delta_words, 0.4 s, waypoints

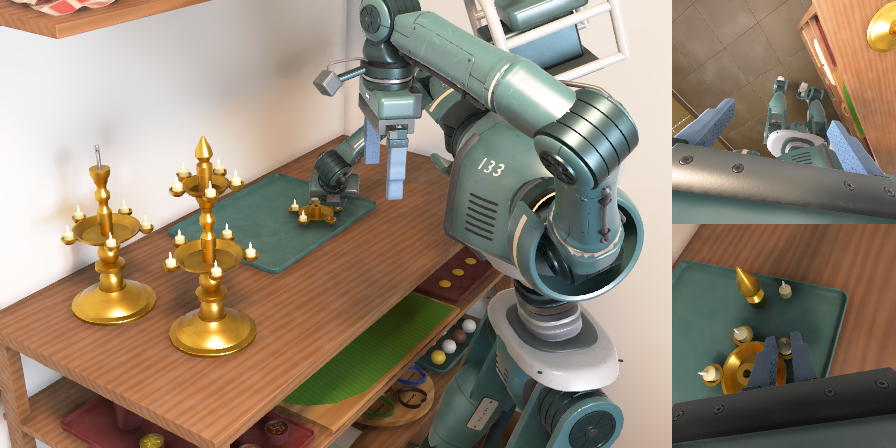R 17 876 1872, 6 71 70, 100 0 -8, 17. L 71 453 1062, 0 100 0, -20 0 98, 110. Base. Camera 921, 1 45 89, 100 -2 0

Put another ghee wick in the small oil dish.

R left 1 down 5 cw 1 open 15 L right 0
